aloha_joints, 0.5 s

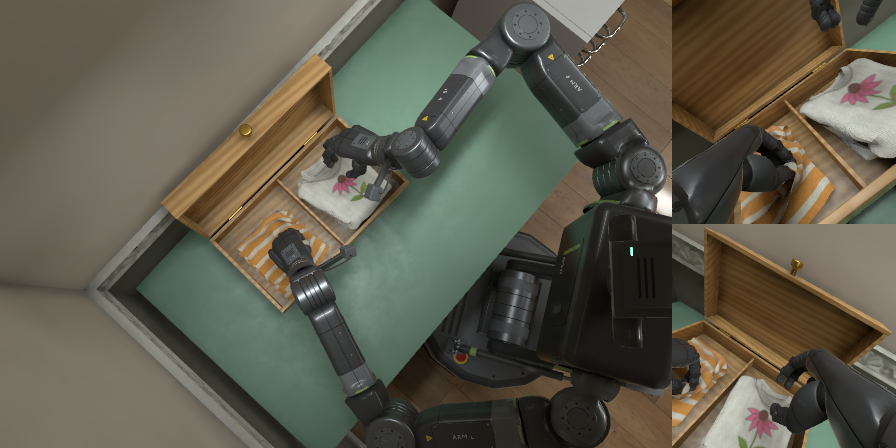R joints 102 40 -89 109 54 -81 96, 569 -126 947, 15 20 -97, 94 -35 7, 28, tips 15 25 124, 23 69 125, 6 69 125, -10 40 66, -22 39 59. L joints 75 26 -67 78 66 -58 15, 617 43 821, -5 -13 -99, -82 58 -3, 0, tips 16 -44 125, 26 -53 126, 6 -48 125, -10 -40 58, -21 -40 53. Torso joints 211. Base. Camera 500 168 2115, 4 -15 -99, -96 -27 0
[1.308, 0.450, -1.175, 1.367, 1.157, -1.011, 0.258, 0.00, 0.016, -0.044, 0.125, 0.026, -0.053, 0.126, 0.006, -0.048, 0.125, -0.010, -0.040, 0.058, -0.021, -0.040, 0.053, 1.785, 0.694, -1.552, 1.898, 0.938, -1.410, 1.677, 0.30, 0.015, 0.025, 0.124, 0.023, 0.069, 0.125, 0.006, 0.069, 0.125, -0.010, 0.040, 0.066, -0.022, 0.039, 0.059, 0.211, 0.000, 0.000, 0.000]

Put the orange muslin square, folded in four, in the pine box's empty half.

[1.320, 0.448, -1.184, 1.401, 1.158, -1.069, 0.302, 0.00, 0.020, -0.080, 0.105, 0.019, -0.034, 0.116, 0.004, -0.031, 0.113, -0.010, -0.041, 0.056, -0.021, -0.041, 0.052, 1.785, 0.694, -1.552, 1.898, 0.938, -1.410, 1.677, 0.30, 0.014, 0.025, 0.124, 0.023, 0.069, 0.126, 0.006, 0.069, 0.125, -0.010, 0.041, 0.066, -0.021, 0.039, 0.060, 0.211, 0.000, 0.000, 0.000]
